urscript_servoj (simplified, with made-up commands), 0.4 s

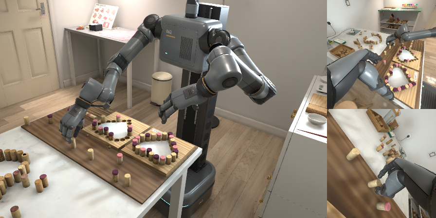R joints 45 19 -49 70 13 -61 32, 711 -63 62, 12 -23 -97, 95 32 4, 14, tips 17 24 123, 25 67 125, 6 43 75, -13 41 67. L joints 21 60 8 101 99 -97 3, 512 328 282, -36 -36 -86, -82 57 10, 96, tips 17 13 122, 29 -106 123, 6 -107 125, -18 -107 121. Torso joints 630. Base. Camera 1107 771 675, -67 -58 -47, -68 74 6
right: servoj([0.7917, 0.3286, -0.8473, 1.2284, 0.2297, -1.0650, 0.5543])
right: rq_move(217)
right: set_thumb([0.017, 0.024, 0.123])
right: set_index([0.025, 0.067, 0.125])
right: set_middle([0.006, 0.043, 0.075])
right: set_ring([-0.013, 0.041, 0.067])
left: servoj([0.3750, 1.0431, 0.1416, 1.7661, 1.7327, -1.6850, 0.0444])
left: rq_move(0)
left: set_thumb([0.017, 0.013, 0.122])
left: set_index([0.029, -0.106, 0.123])
left: set_middle([0.006, -0.107, 0.125])
left: set_ring([-0.018, -0.107, 0.121])
set_torso([0.630])
set_base([0.000, 0.000, 0.0000])

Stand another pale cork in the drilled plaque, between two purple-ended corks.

right: servoj([0.7846, 0.3240, -0.8519, 1.2167, 0.2184, -1.0504, 0.5633])
right: rq_move(244)
right: set_thumb([0.017, 0.030, 0.124])
right: set_index([0.024, 0.056, 0.124])
right: set_middle([0.006, 0.044, 0.075])
set_base([0.000, 0.000, 0.0003])
